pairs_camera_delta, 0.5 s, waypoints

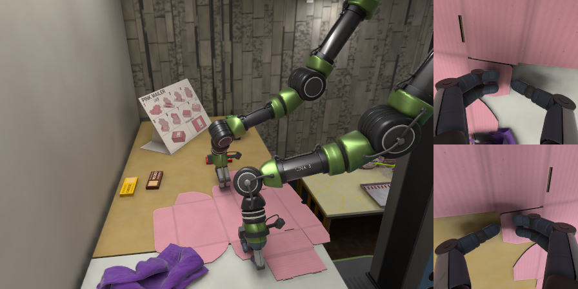R 23 161 1145, 10 96 25, 22 23 -95, 20, tips 0 -17 128, 12 18 131, -12 22 133. L 97 313 822, 0 80 60, 23 58 -78, 17, tips 0 17 128, 12 -18 131, -12 -18 131. Base. Camera 643, -4 -90 -43

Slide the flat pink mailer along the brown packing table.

R: position x=+8 y=+5 z=+3 rotation rx=+0.7 ry=+1.1 rz=-1.0 grip=+21 thumb thumb_x=+0 thumb_y=-24 thumb_z=+9 index index_x=+0 index_y=-1 index_z=+0 middle middle_x=+0 middle_y=-4 middle_z=-3 | L: position x=-8 y=-2 z=+0 rotation rx=+0.5 ry=-0.5 rz=+0.9 grip=+16 thumb thumb_x=+0 thumb_y=+17 thumb_z=+8 index index_x=+0 index_y=+0 index_z=+0 middle middle_x=+0 middle_y=+0 middle_z=+0 | base forward=+0 left=+0 turn_left=+0.0
